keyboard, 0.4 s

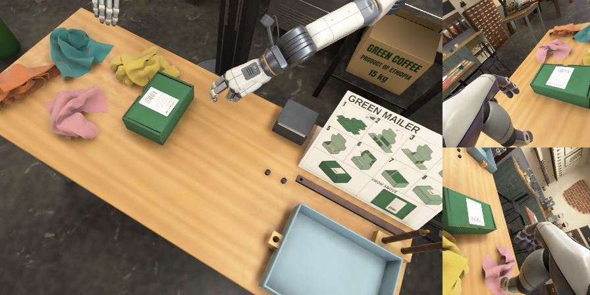R -300 634 745, -23 91 -35, 34 -27 -90, 69, tips 15 5 124, 21 88 125, 4 89 125, -13 89 122, -27 91 109. L 66 643 477, -23 97 9, 89 17 42, 73, tips 15 -3 124, 24 -90 125, 6 -91 125, -10 -40 66, -21 -39 60. Base. Camera 884, 6 90 43, 100 -7 0

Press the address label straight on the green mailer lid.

L> x1
